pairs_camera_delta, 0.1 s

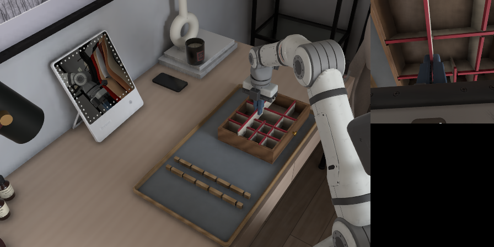R 260 -47 1440, 7 74 67, 80 36 -48, 3. Camera 1779, -6 -74 -67

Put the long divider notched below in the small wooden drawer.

position x=+2 y=+12 z=+10 grip=-3
